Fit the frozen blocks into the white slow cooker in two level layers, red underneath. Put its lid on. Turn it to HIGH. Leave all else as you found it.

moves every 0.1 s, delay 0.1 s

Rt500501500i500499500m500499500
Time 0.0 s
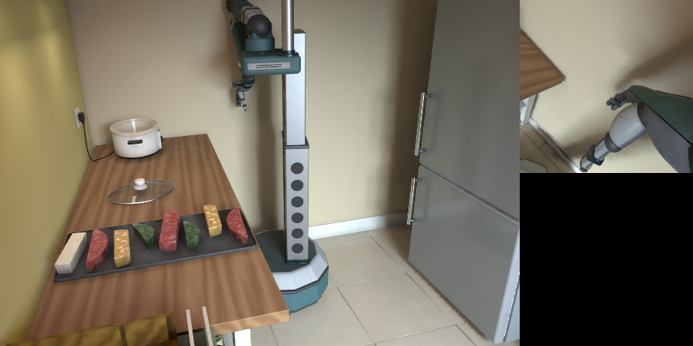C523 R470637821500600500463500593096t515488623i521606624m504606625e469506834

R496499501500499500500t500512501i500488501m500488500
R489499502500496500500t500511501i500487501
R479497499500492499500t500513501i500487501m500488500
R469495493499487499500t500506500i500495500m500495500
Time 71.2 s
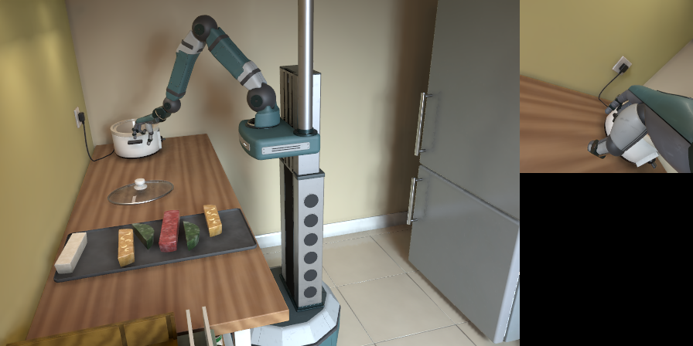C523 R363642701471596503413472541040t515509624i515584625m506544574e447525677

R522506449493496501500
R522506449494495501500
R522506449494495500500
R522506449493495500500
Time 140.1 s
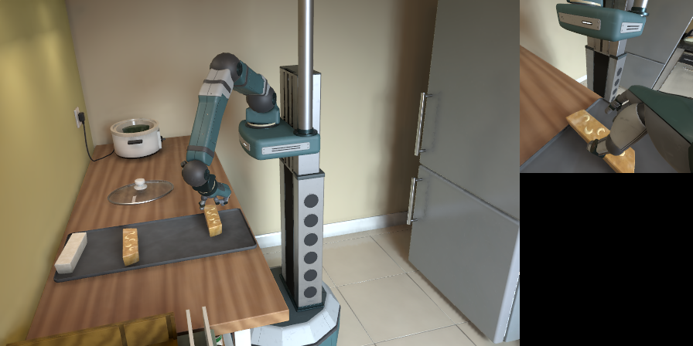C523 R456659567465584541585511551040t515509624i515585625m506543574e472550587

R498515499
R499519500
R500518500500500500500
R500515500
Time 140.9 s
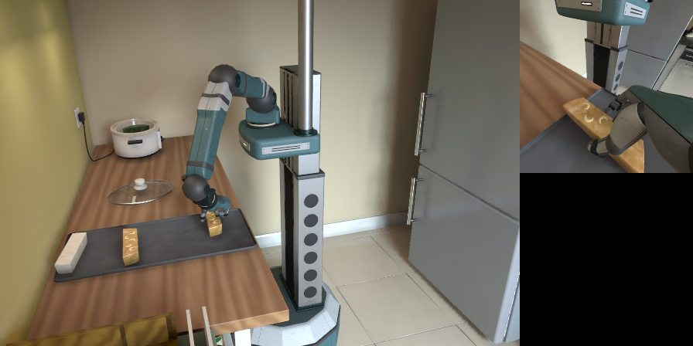C523 R455670567465584541585510551040t515509624i515585625m506543574e471559583

hold
Rt500506500i500495500
hold
Ri500495500
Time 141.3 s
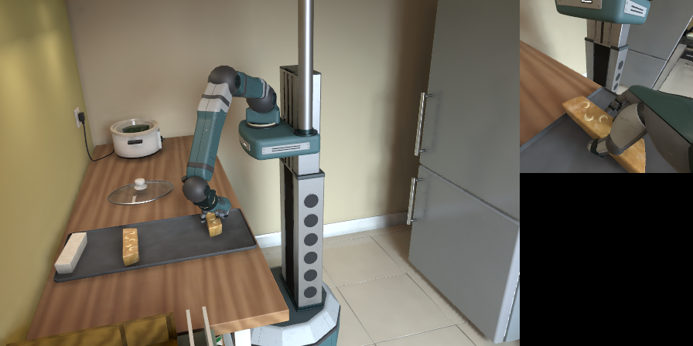C523 R455671567465584541585510551037t515511624i515582625m506543574e471559583

Rt500504500i500495500
Rt500503500i500495500
Rt500503500i500495500
Rt500504500i500495500
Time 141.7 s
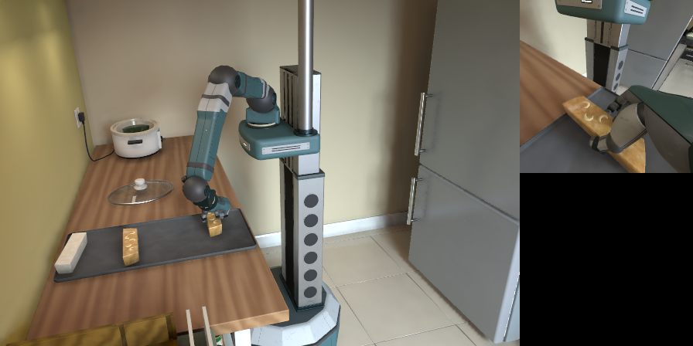C523 R455671567465584541585510551029t515516624i515576625m506543574e471559583

Rt500499500i500495500
Rt500505499i500495499
Rt501514497i501487497m500500497
Rt502524495i503480495
Rt502524495i503478494m500500497
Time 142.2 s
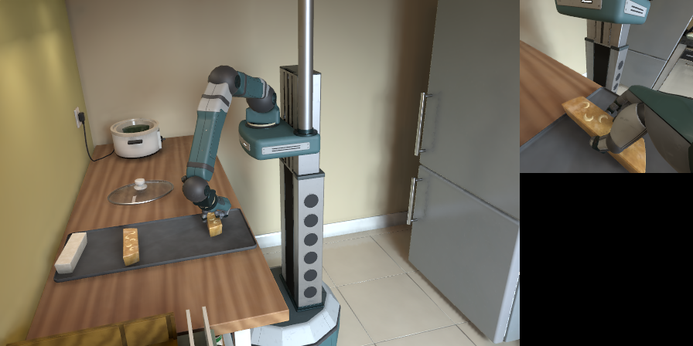C523 R455671567465584541585510551026t515517624i515573625m506543574e471559583

Rt502524495i503477494m500500497
Rm500500497
Rm500500497
Rt503523495m500500497
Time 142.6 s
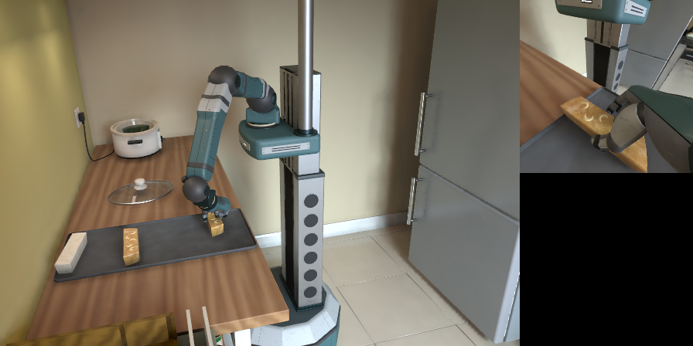C523 R455671567465584541585510551024t514519624i516573625m506543570e471559583

hold
R500499501m500500497
R500499501497497498500
R499498501494494496500m500500497
R499497503490489493500
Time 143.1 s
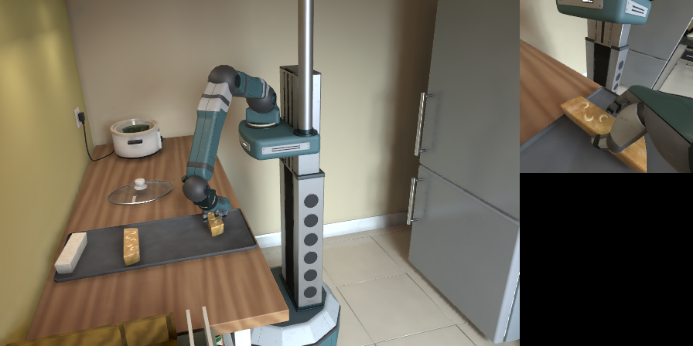C523 R455671567466585539585510552024t515519624i516573625m506543565e471558584

R499494504488485491500
R499479503492489493500m500501499
R499463501
R500454500499499499500
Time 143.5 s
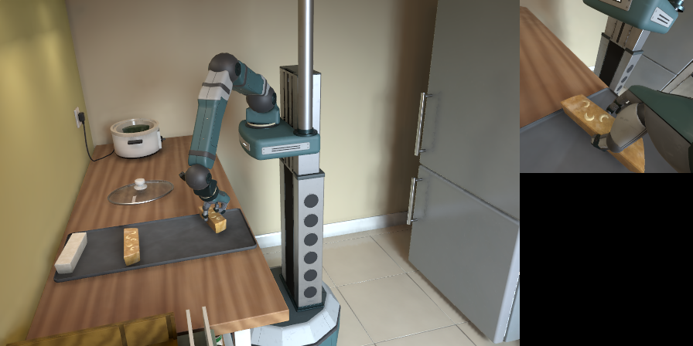C523 R455668567470593521576510564024t515520624i516573625m506544563e472549588

R501452500500500500500
R501452500
R500453500
R500454500
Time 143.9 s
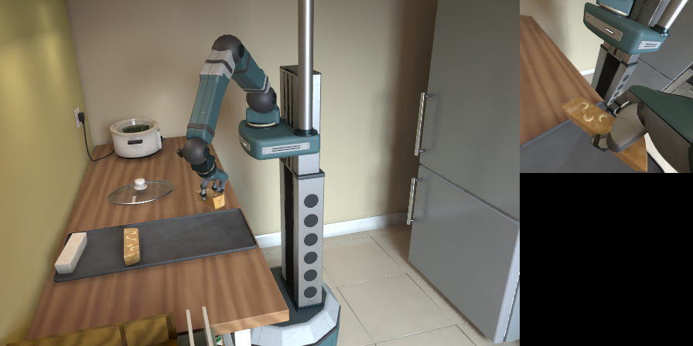C523 R455648567470593520575511565024t515520624i516573625m506544563e475536596

R499455502500501500500
R495456508500505502500
R490461517499511505500
R484474527498517508500
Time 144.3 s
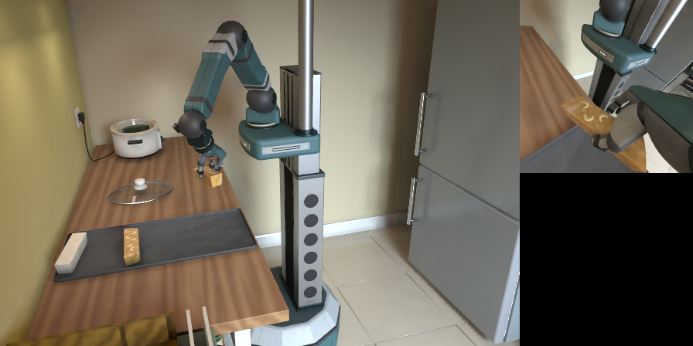C523 R454628568469593520577512563024t515520624i516573625m506544563e477527605

R480488533497522510500
R479495535498524510500
R479496534498524510500t504522495m500501500
R479496533498525510500
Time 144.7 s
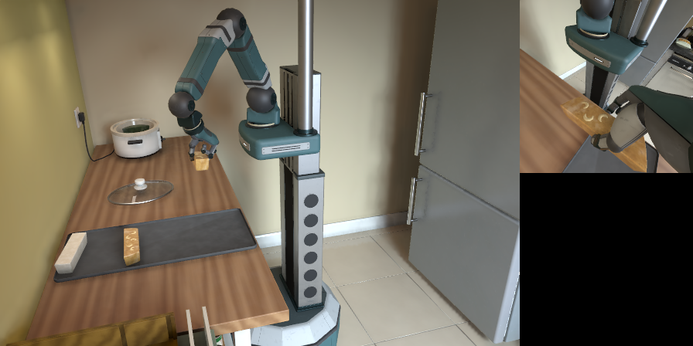C523 R446621582464589527590525537024t515520624i516573625m506544563e476518618

R480496532498525510500
R481497531499525509500
R481497531499525508500
R481496530499525508500
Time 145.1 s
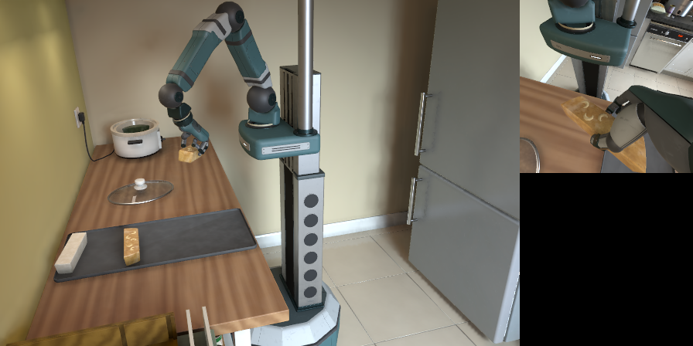C523 R437620598464585539592539501025t515520624i516573625m506545563e475514629

R481496529499525508500
R481496528499525508500
R482496528500525507500
R481496527500525507500
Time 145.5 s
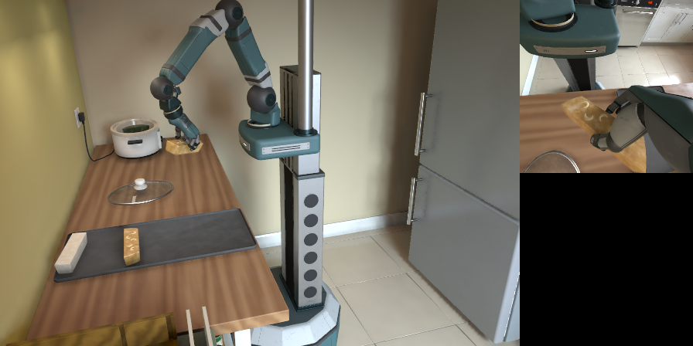C523 R429619612471581551581549468025t516520624i516573625m506545563e474511637

R481497527500525507500
R481497527500525507500
R481496527500525507500
R481496527500526507500
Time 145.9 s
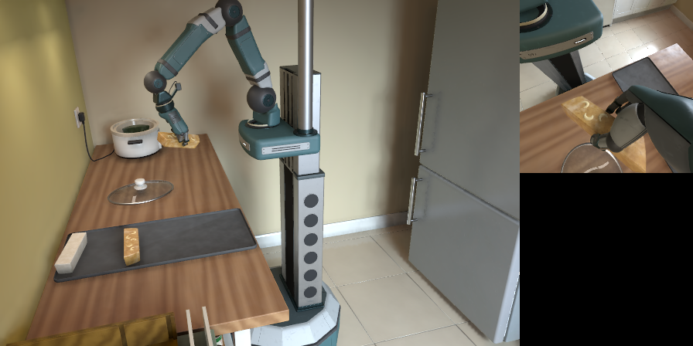C523 R421618626484579560558556441025t516520624i516573625m506545563e473510644

R481496527500526507500
R480497528500525507500
R480497528500525507500
R480497529500525506500
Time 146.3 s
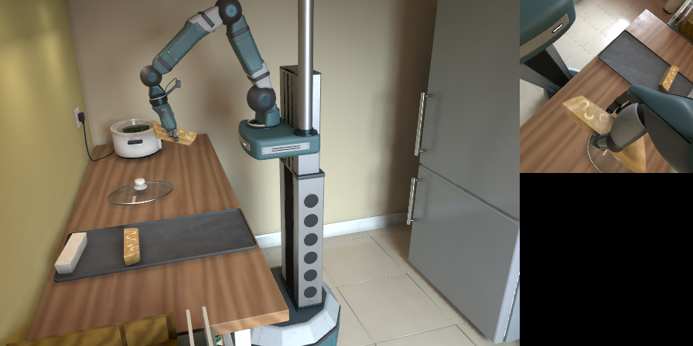C523 R414617638499578563529560426025t516520624i516573625m506545563e472509650

R479498529500525506500
R478498530500525507500
R478498531500525507500
R479499532500526506500
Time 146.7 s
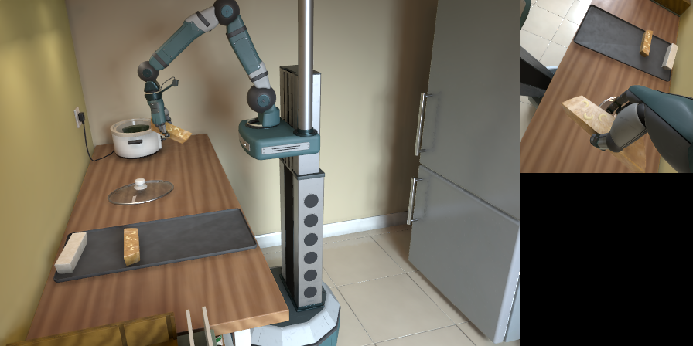C523 R405616653517578560489562422025t516520624i516573625m506545563e470510654

R478499533500526507500
R477500534500525507500
R477500535500525507500
R477500536500525507500
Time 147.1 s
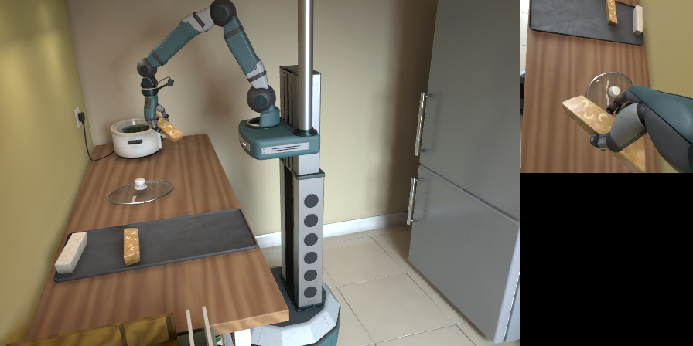C523 R396616668531581550455559433025t516520624i516573625m506545563e466511659

R477500537499525507500
R476500538499525508500
R476501539499525508500
R476502540499524508500
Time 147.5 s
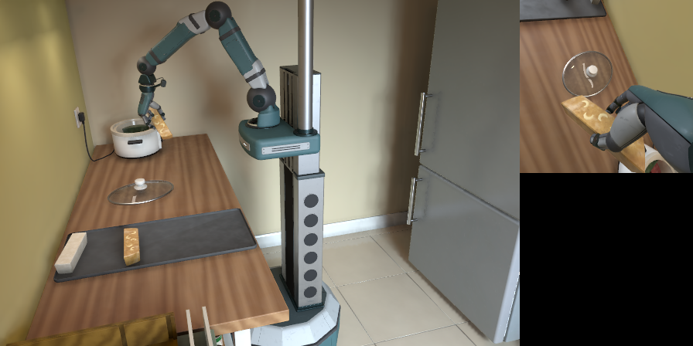C523 R387617683540584536427553456025t516520624i516573625m506545563e461514665

R476503541499525508500
R475503542499525509500
R475504542499524509500
R475504543498524510500
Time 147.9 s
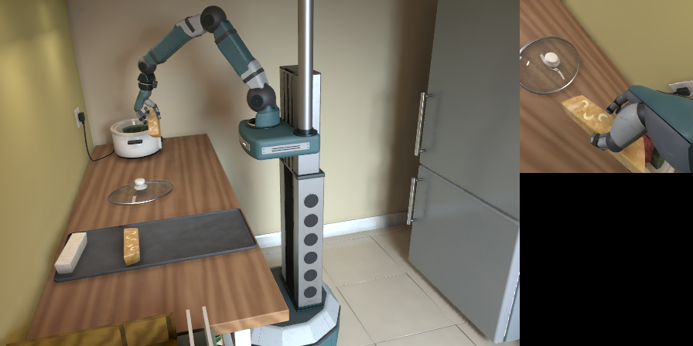C523 R377618700540590519411543487025t516520624i516573625m506545563e456518672

R475505544498525510500
R475505545498524510500
R475506546498524511500
R474506546498524512500
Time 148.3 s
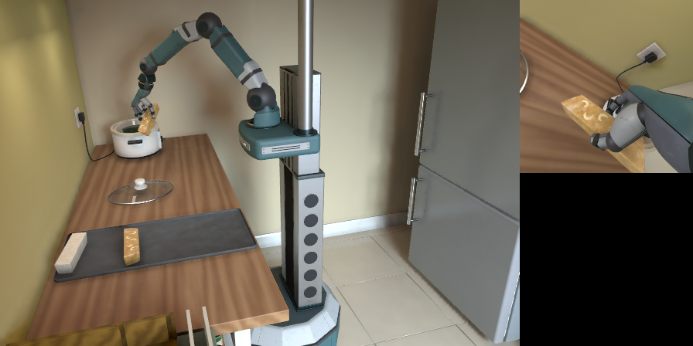C523 R367621719532595503407530520025t516520624i516573625m506545563e450524681

R474506546497523512500
R474506546497523512500t501522494i502476493
R474507547496523513500
R473507548496523513500
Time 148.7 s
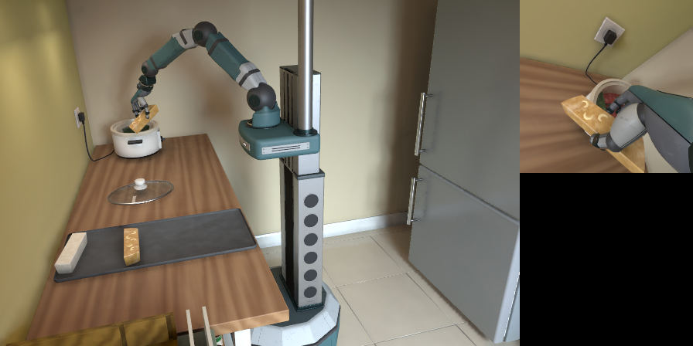C523 R357624736517598492414518548025t516520624i516573625m506545563e445532690

R473507548496522514500
R473507547496521515500
R474507546496520515500
R476506541496517513500
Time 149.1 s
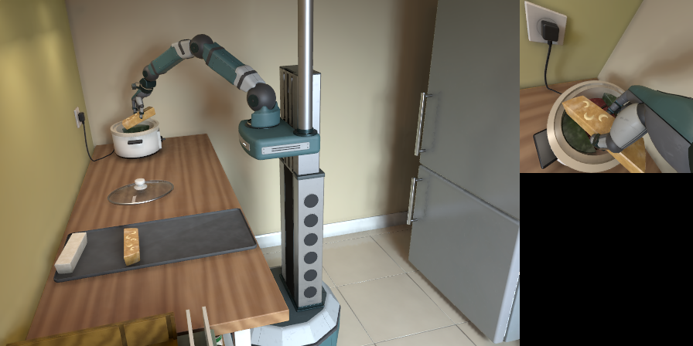C523 R344628759490598484435506576025t516520624i514573625m506545563e439545700

R481505534497514511500
R486503524498510509500
R492501514499506506500t500522495
R496500506
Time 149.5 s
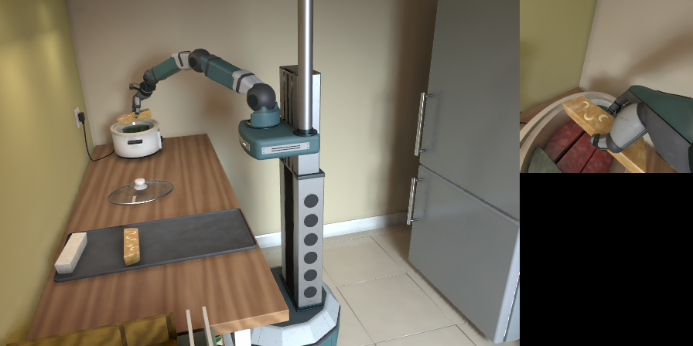C523 R336630774471594483453501588025t516520624i514573625m506545563e436559707

R499499502500501501500
hold
hold
R500498499
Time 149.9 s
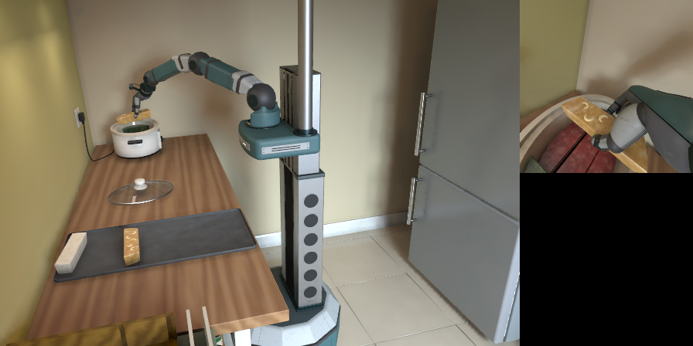C523 R335631776468593484455500589025t514520624i514573625m506545563e435562707

hold
R500498499
R500498499
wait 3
R500504500501499500500
R500511500501498499500
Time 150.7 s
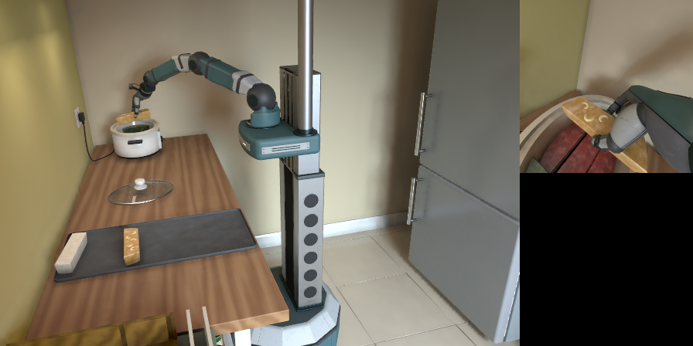C523 R335630776468593484455500589025t513519624i514573625m506545563e435561707

R500521500
R500528500
R501531499
R501529500
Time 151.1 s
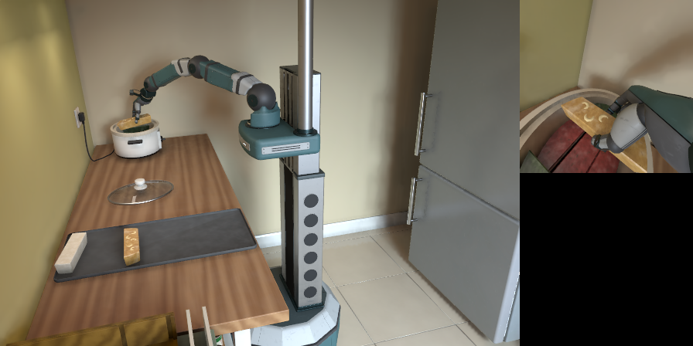C523 R334639776470594484454500589025t513519624i514573625m506545563e434566708

R501523500
R501517500
R500512500
R500510500
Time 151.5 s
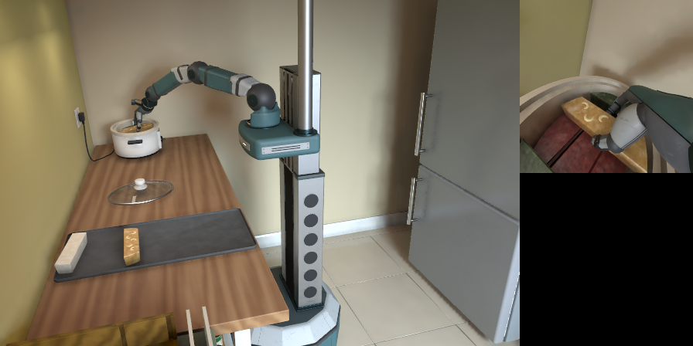C523 R335650776470594484454500589025t513519624i514573625m506545563e433572709

R500505500
R501502500t502517497i503482496
Rt501506499i501494499
Rt500499500i500501500
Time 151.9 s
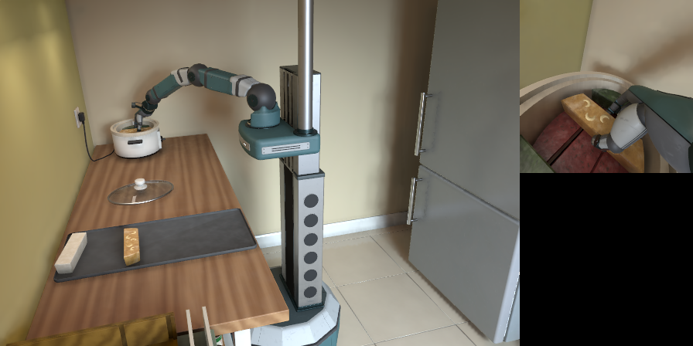C523 R334653776469594484454500589025t514519624i514573625m506545563e432574709

Rt499497500i499503500
Rt499496500i499504500
Ri500503500
Rm500500501
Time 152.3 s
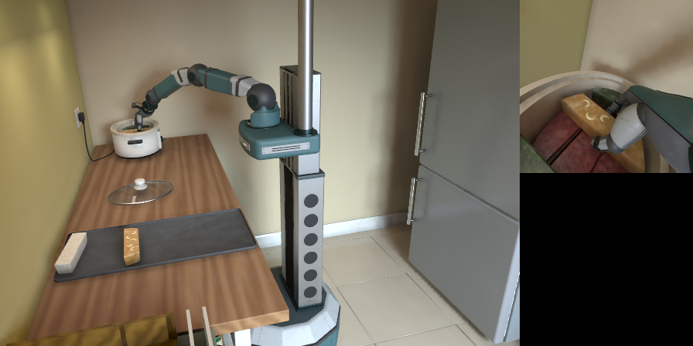C523 R335653776469594484454500589029t513517624i514576625m506545563e432574709

Rt501499500m500499505
Ri501500500m500498507
Rm500498508
Rt501500500m500500506
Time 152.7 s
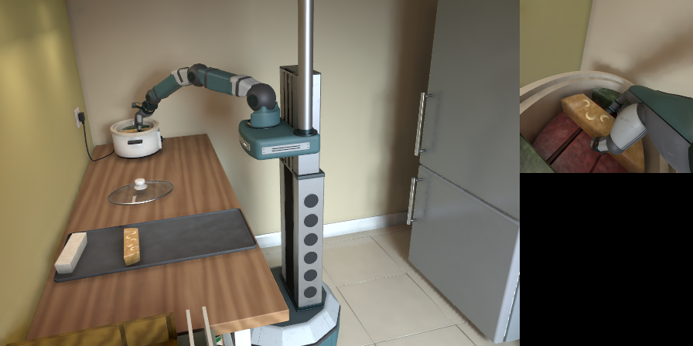C523 R335653776469594484454500589031t514515624i514578625m506544568e432574709

Rm500500504
hold
hold
Rm500500501
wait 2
R501500500
hold
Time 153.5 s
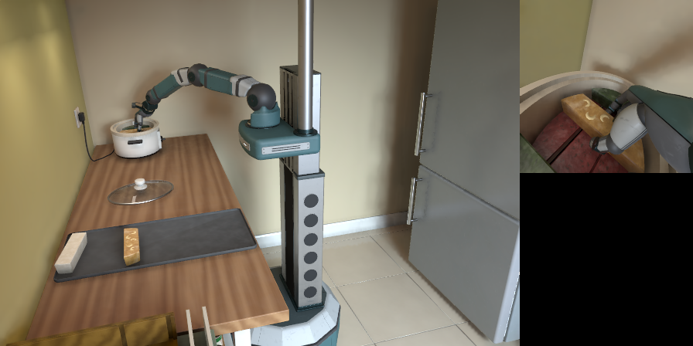C523 R335653776469594484454500589031t515515624i515578625m506543574e432574709

hold
hold
R499499499502500502500t500496500i500504500
R499497498504500506500
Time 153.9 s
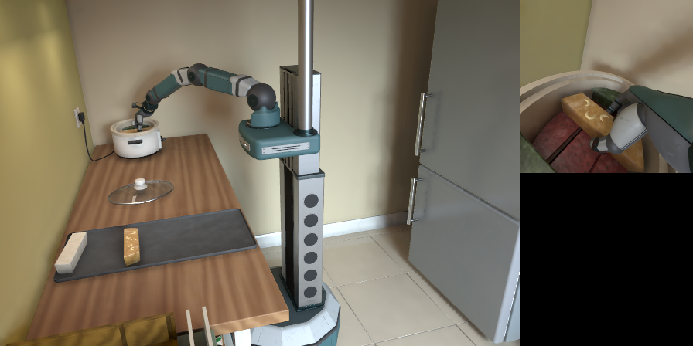C523 R335653776469594484454499589031t515515624i515578625m506543574e433574709

R500494497507499510500
R500492497509499512500
R499493499508500511500
R498495503506500509500
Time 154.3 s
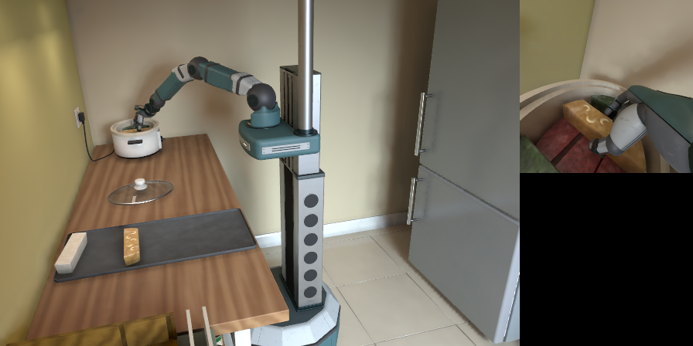C523 R334650775456590495454483587036t514511624i515582625m506543574e434567708

R497498507503501505500
R497499510
R496500512500501500500
R496500512t501501500
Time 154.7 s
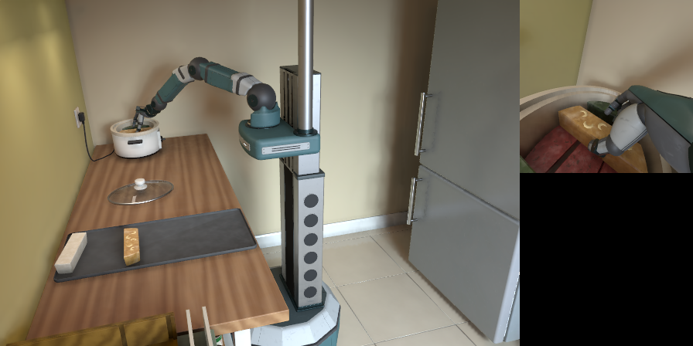C523 R333649779451587499456477587037t515510624i515582625m506543574e434567709

R496500512500501500500
R496499512
R496500511500501500500
R497500509t500503500
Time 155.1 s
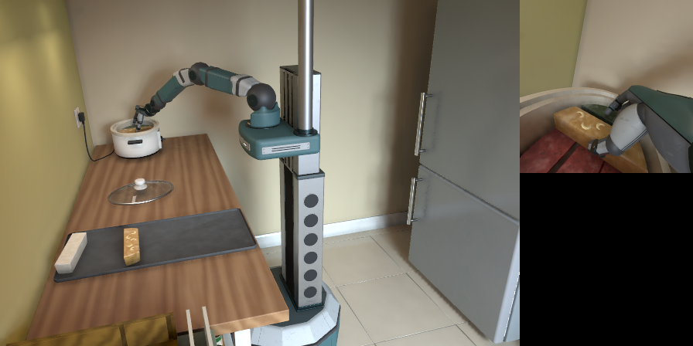C523 R331649783451587499457477587038t515510624i515582625m506543574e434573710

R499500506t500503501
hold
hold
Rt500504500
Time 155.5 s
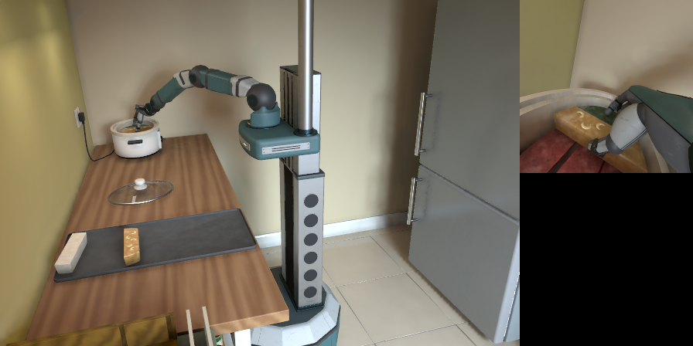C523 R331649786451587500458477588037t515510625i515582625m506543574e434576711

hold
R500498499
R500492498
R501483496
R501470496
R503464491500499500500t500499499
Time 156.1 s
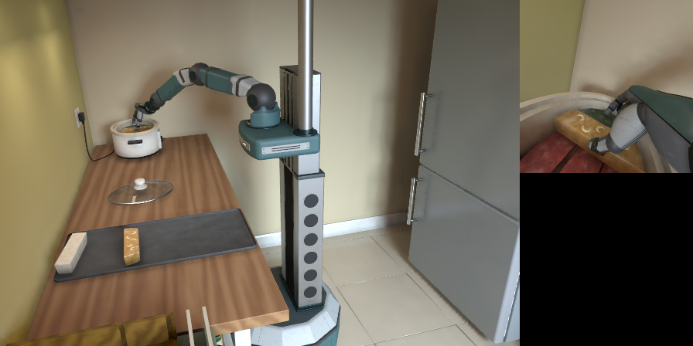C523 R331647785451587500458477588035t515513625i515582625m506543574e434572711

R507468476500498500500
R511479461499497499500t499497500i500502500
R514491451498496499500t500497500
R515500448498495499500
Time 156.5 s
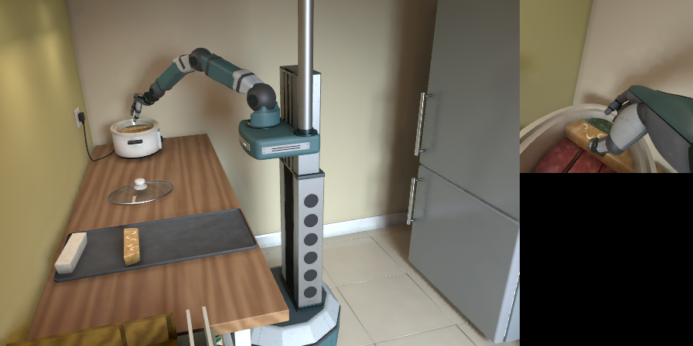C523 R333633775451587498456477587036t515512624i515582625m506543574e437555705

R514504446498495499500
R515504445498495499500
R515504445498494499500
R514504445499494499500
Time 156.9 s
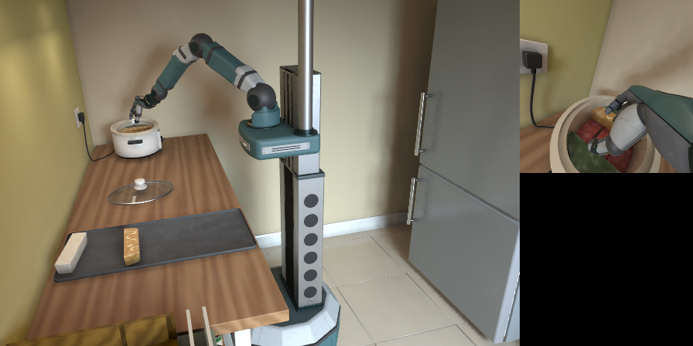C523 R339633753452587493450479584039t515510624i515584625m506543574e440541696

R514504445498494498500
R514504445498493498500
R514503445499493499500
R514503445499493499500
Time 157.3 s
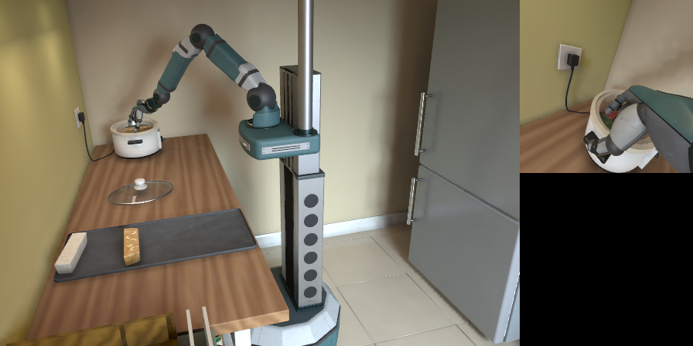C523 R345635729454588487442481579039t515510624i515584625m506543574e443532687

R515503445498493498500
R515504445498492498500
R514503445499492499500
R514503445499492499500
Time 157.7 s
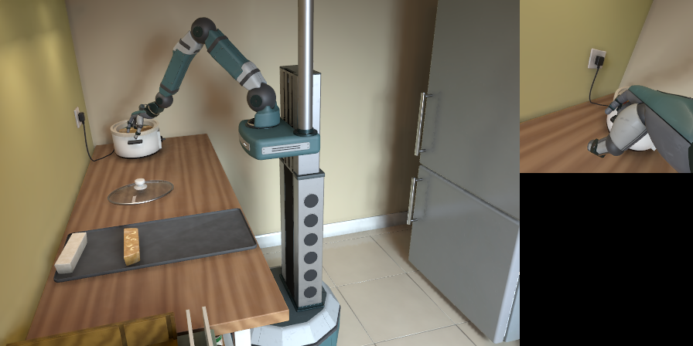C523 R351636706457588481433484573039t515510624i515584625m506543574e445526678

R514504445498491499500
R514504445498491499500
R514505445499490498500
R514505445499490498500
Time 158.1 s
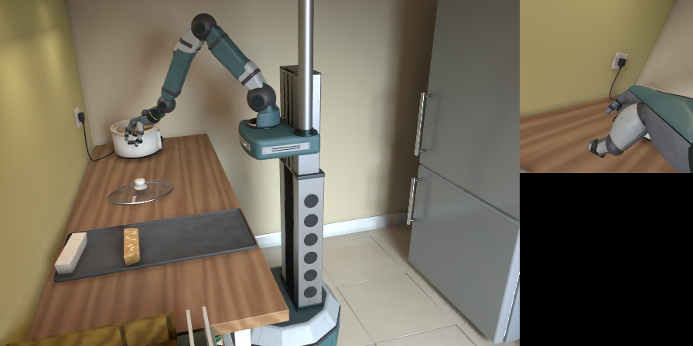C523 R357638683461588474425485564039t515510624i515584625m506543574e447523670

R515505445499490498500
R515505445499490499500
R514505445499489499500
R514506445499489498500
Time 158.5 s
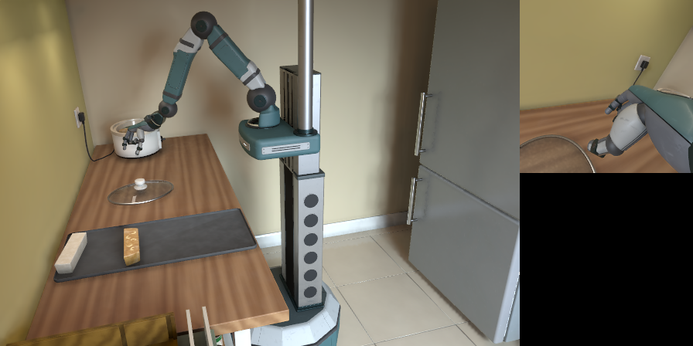C523 R362640660467589468415488552039t515510624i515584625m506543574e448521662

R514506445499489498500
R515507445499489499500
R515507444499489499500
R515507445499489498500
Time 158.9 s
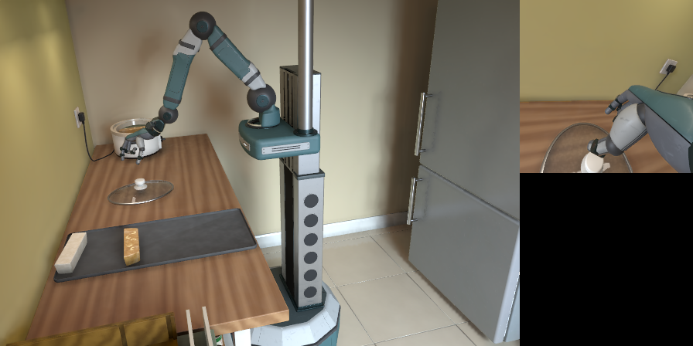C523 R368643637475589462408490537039t515510624i515584625m506543574e448521653

R515507445499489498500
R515507445499488499500
R515508445499488499500
R516508445499489498500
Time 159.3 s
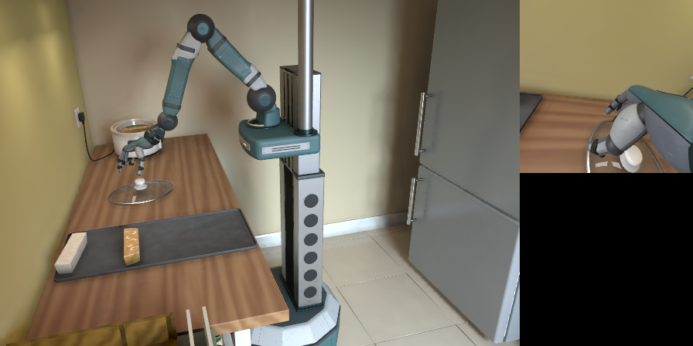C523 R374646613483589458403492521039t515510624i515584625m506543574e447523643

R516508445499489498500
R516508445500489499500
R515508445500489499500
R515508446500490498500
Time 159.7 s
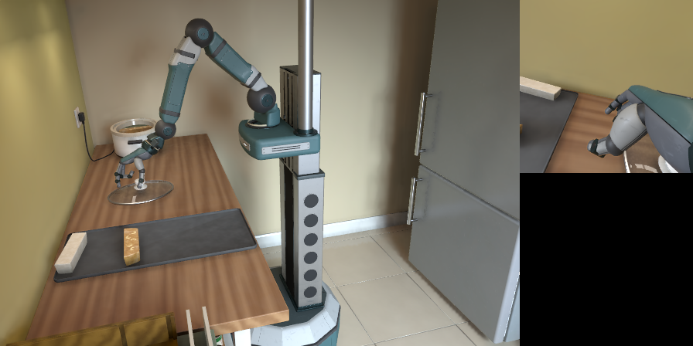C523 R379649590493589456400494505039t515510624i515584625m506543574e447527633

R516508446500490498500
R516507446500490499500
R516508446500491499500
R516508446499491499500
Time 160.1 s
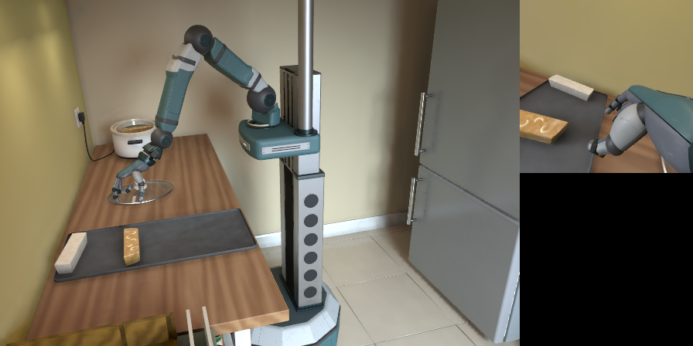C523 R385653567502590456401497490039t515510624i515584625m506543574e448532622

R516508446500491499500
R515507448500492499500
R514506452500493499500
R512506460500494499500
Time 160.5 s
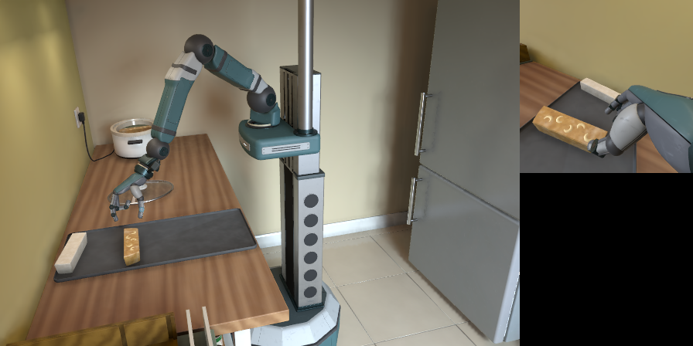C523 R391657544509590457403499477039t515510624i515584625m506543574e449539611

R509504472500496499500
R506502483
hold
hold
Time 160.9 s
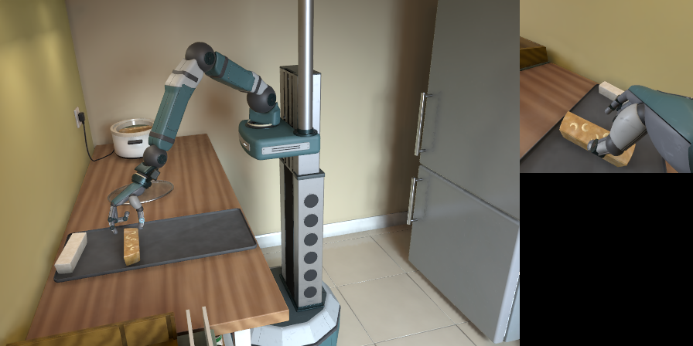C523 R394659531513590458404500471039t515510624i515584625m506543574e450543605

hold
R501504500
R502509500499500500500
R503515501
